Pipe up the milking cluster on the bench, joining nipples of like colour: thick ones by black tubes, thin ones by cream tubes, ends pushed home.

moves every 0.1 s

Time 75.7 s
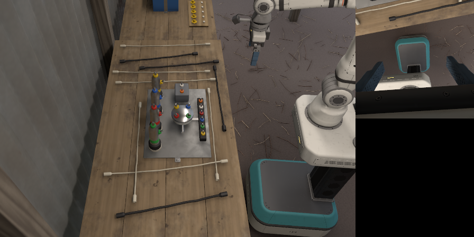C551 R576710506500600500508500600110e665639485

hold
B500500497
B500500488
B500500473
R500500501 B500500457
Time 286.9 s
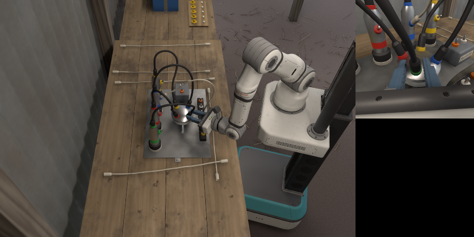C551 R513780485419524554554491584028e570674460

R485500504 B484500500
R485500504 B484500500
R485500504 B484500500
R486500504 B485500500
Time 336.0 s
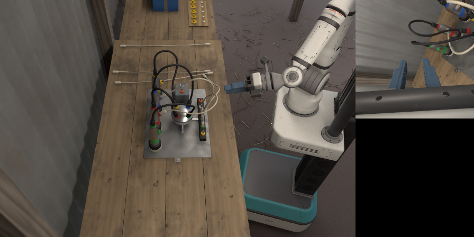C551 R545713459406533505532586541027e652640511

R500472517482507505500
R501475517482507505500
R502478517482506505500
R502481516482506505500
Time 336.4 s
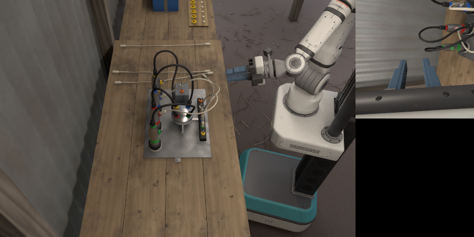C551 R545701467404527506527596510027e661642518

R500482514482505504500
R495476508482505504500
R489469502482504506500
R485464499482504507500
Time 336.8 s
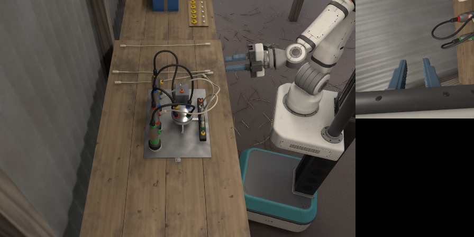C551 R543690470402521506520596482027e667643521

R483462498482504507500
R480462502482505506500
R478463507482506506500
R475467514482507506500
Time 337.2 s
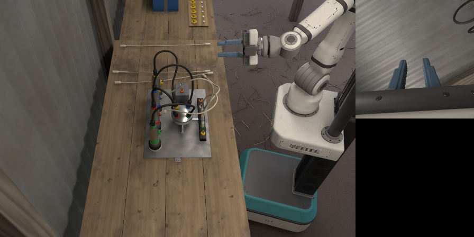C551 R534674471401514509509589455027e666643518

R473472520483509506500
R471478527484510505500
R471485533485511504500
R472492539485512503500
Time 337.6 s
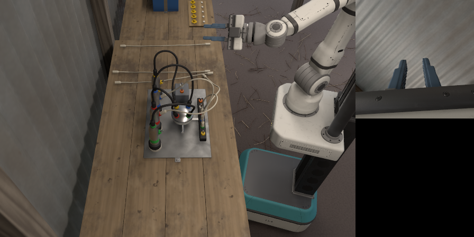C551 R522666484403512521496576435027e662641511

R472498542485512503500
R474506545485512502500
R477514548485513501500
R483524548484513500500
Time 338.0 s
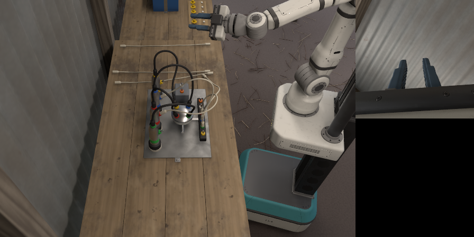C551 R511669503408516535481559422027e654640505

R490533545484512499500
R499542540485511498500
R506547535485510497500
R510551530485509496500
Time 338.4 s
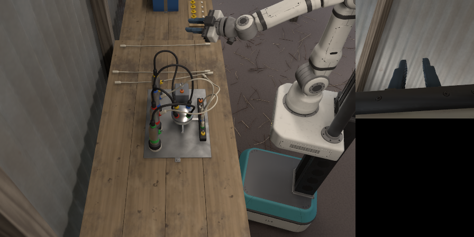C551 R510687520414528543470541414027e648639503

R512553527485509496500
R514553526486510495500
R514552526486511495500
R514552526486512495500
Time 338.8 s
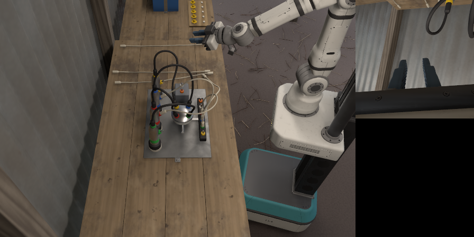C551 R516710531423543547459525412027e643639502

R514553526486512495500
R514553526487513495500
R514552526487513495500
R514552525487513495500
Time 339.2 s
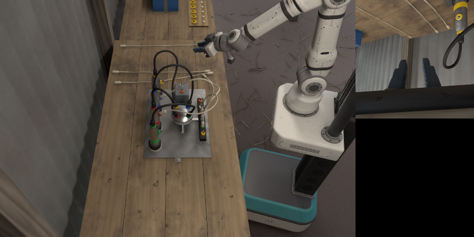C551 R522732542436558550445511417027e632640504

R513551526488514495500
R513552526489514495500
R514552525489514495500
R515552525490514495500
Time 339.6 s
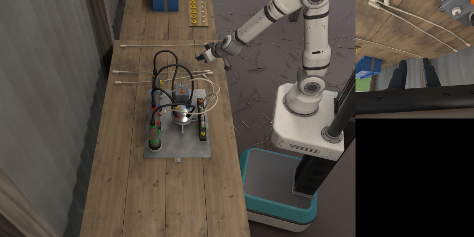C551 R527755553451571551429502429027e618643508

R514551525491514495500
R513551525491514495500
R513550525492514495500
R513545522493513496500
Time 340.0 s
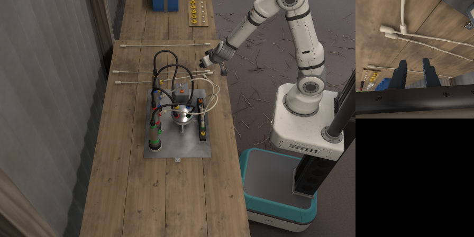C551 R533776564467580550416500445027e601650517

R510540518494510496500
R507533512496506497500
R504526507498504498500
R502514502499502499500
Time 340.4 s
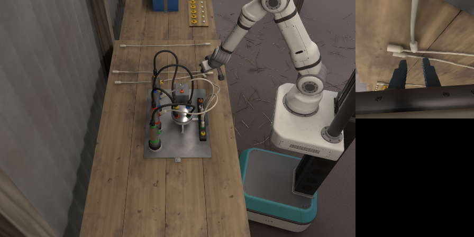C551 R535790569475584548412500453027e590657524

hold
hold
R500499500
R499501500
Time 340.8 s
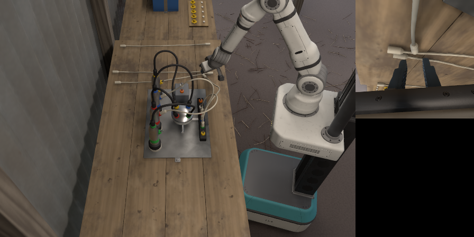C551 R535790569475584548412500453027e590658525

R499509500
R499517501501500501500
R499518501
R499515500
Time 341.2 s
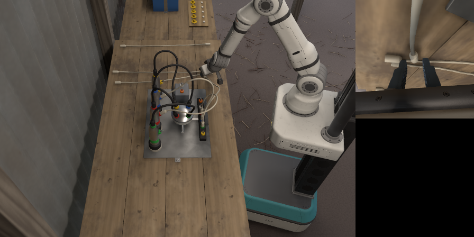C551 R535796569474584548412500453027e585662526

R500512500
R500511500
R500507500
hold
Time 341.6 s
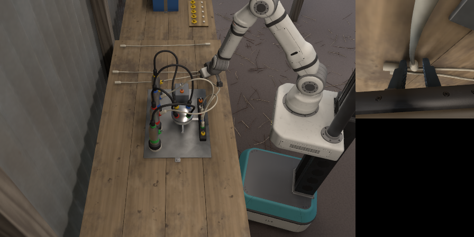C551 R535800569474584548412500453027e582665527

hold
R501500500500499500473
hold
hold
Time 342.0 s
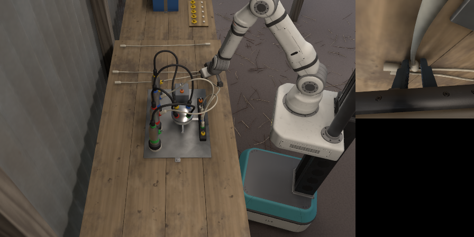C551 R535800569474584548412500452015e582665528

R500499500
hold
hold
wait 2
R501487499
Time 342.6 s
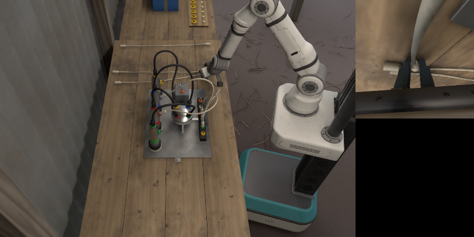C551 R535800569474584548412500452014e582665528

R501474498502498500500
R504460493505494501500
R507453488508491501500
R508448485511488500500
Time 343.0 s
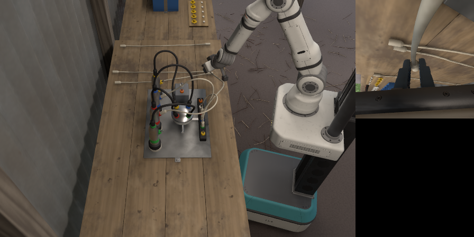C551 R537782565468579552417504444014e593655521

R509448485513487500500
R508449485513487500500
R508451485514487500500
R507454484514487499500
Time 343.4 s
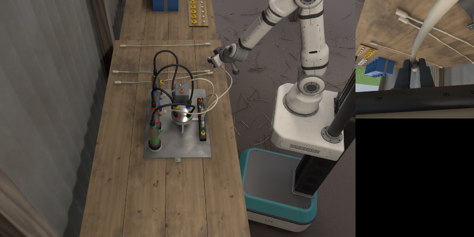C551 R541761559457568560430517431014e613644511

R504457482514487499500
R497459481514486500500
R491460479514486501500
R488462477513486501500
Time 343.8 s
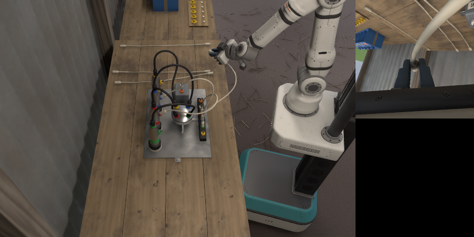C551 R539743550445555563444532423014e629640505

R487464474513486500500
R487468470514486499500
R487473468514487499500
R488478466513487498500
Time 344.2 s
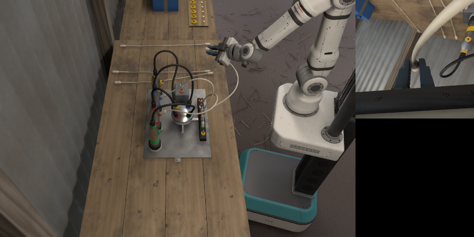C551 R534730537433543561460549422014e638639502

R490481465513486497500
R492484465514486497500
R492487464514487497500
R493489464514487496500
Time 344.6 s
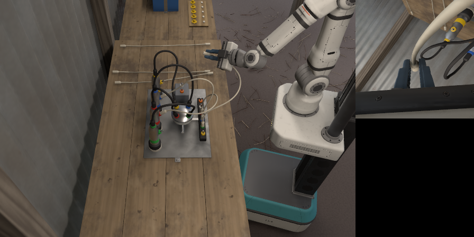C551 R530724521424535555478566428014e641639502

R495490465514487496500
R497491466514488496500
R497492465515489496500
R498493466516489496500
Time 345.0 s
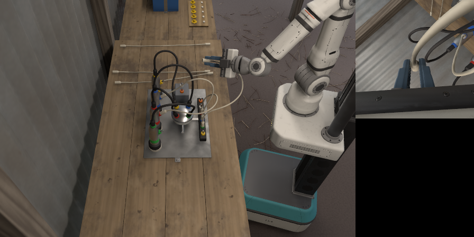C551 R529720506417528548494581442014e641639501

R499494467516489496500
R501495468516489497500
R501496468516490497500
R502499469516491496500
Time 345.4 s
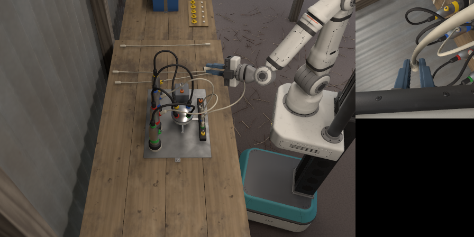C551 R530718493412522541506593463014e639639500

R502501470516491496500
R500502470517492496500
R496503468518492496500
R492505466518493497500
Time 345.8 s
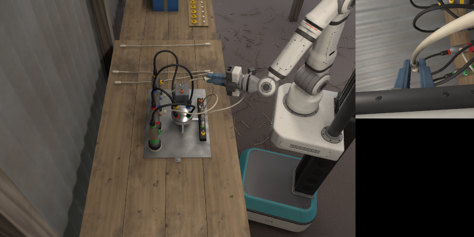C551 R529720479408518535515598489014e634640496

R490508466518494497500
R488511466518495496500
R487515468518495496500
R487519470518496496500
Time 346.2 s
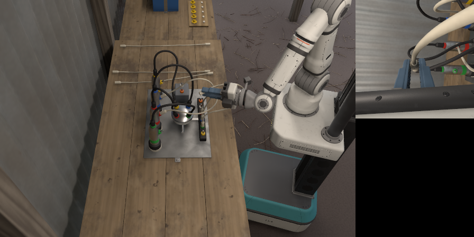C551 R524725465407513533520597517014e623643485

R487521472518496496500
R487524474518497496500
R487527475519498496500
R485530475519499496500
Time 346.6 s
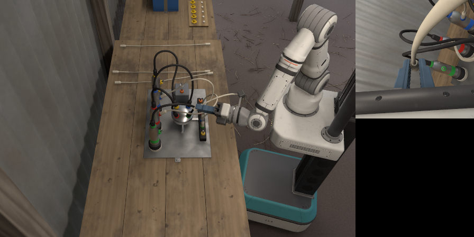C551 R518736454406510533524587543014e611650471

R482532476519499496500
R478536480519500497500
R474538485518502497500
R469538499517505497500
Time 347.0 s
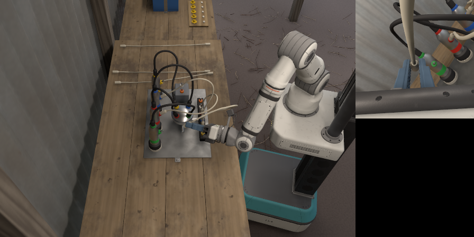C551 R508751446407505537530570565014e596664456

R467535513515507498500
R467529521512508499500
R470523521509508499500
R475518514505505500500
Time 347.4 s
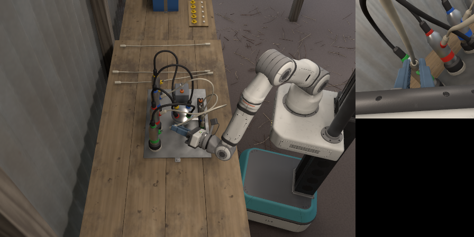C551 R494763454412500548539558571014e581680452

R480515506502502500500
R489509501
hold
hold
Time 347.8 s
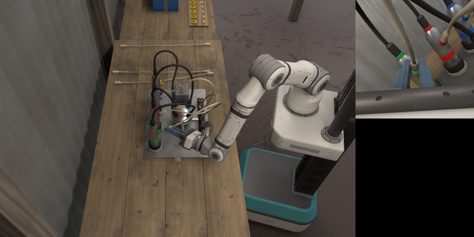C551 R490766455413499549539558572014e576685452

hold
hold
R498501501
R496502501500501499500
R493504501
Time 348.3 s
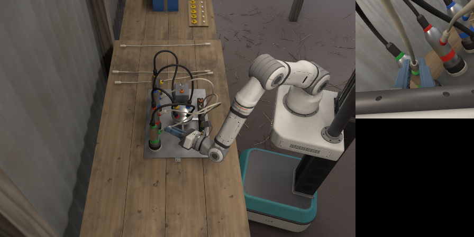C551 R489767455413500549540558571014e576685452

R492505500
R491506500
R490507500
R488509500500499500500
